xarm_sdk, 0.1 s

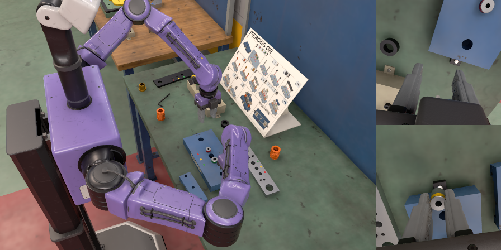R 475 -151 77, 0 0 -100, -100 -6 0, 21. L 500 132 113, 0 0 -100, -98 -19 0, 44. Base. Camera 91 -775 1077, 24 66 -71, 94 -34 -1
right.set_servo_cartesian([475.2, -150.8, 76.9, -180.0, 0.0, -86.6])
right.set_gripper_position(188)
left.set_servo_cartesian([500.4, 132.2, 113.1, -179.9, -0.2, -79.2])
left.set_gripper_position(397)
base.move(0.0, 0.0, 0.0)

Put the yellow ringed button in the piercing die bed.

right.set_servo_cartesian([468.9, -69.7, 89.7, -179.9, 0.1, -86.6])
right.set_gripper_position(1)
left.set_servo_cartesian([526.8, 215.1, 138.0, -180.0, 0.5, -73.2])
base.move(-0.1, 0.0, 0.0)
